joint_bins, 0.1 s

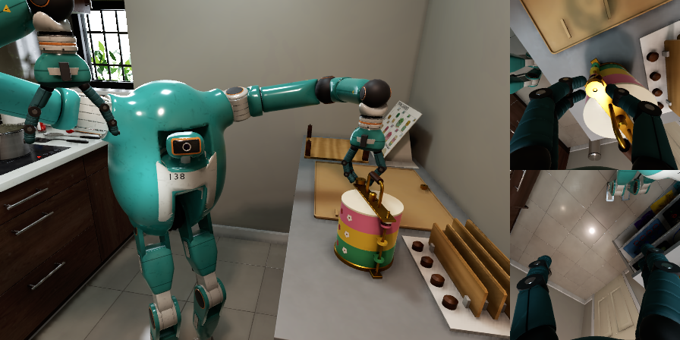R joints 109 95 -56 119 128 -112 -31, 288 -301 356, 0 0 -100, 0 100 0, 126, tips 0 -75 146, 12 74 147, -12 74 147. L joints 90 77 -70 87 -79 94 50, 496 364 187, 0 0 -100, 94 35 0, 27, tips 0 24 146, 12 -20 146, -12 -21 146. Torso joints 482. Base. Camera 992 -353 519, -76 54 -36, 57 82 3

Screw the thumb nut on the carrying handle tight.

129 128 129 128 128 128 128 255 128 128 128 128 128 128 128 128 128 132 129 124 128 130 126 169 58 128 128 128 128 128 128 128 128 128 127 128 128 128
